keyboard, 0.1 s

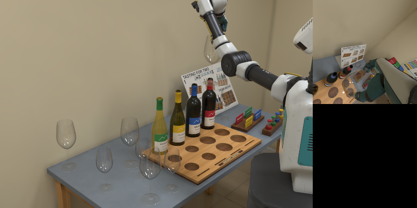R 276 426 1804, 0 100 0, 25 1 97, 68, tips 16 4 125, 24 87 125, 6 87 125, -10 42 56, -22 41 51. Base. Camera 989, 0 39 92, 100 0 0

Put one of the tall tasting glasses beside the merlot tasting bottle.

> d1 w1 x15 B -2 5 0.0
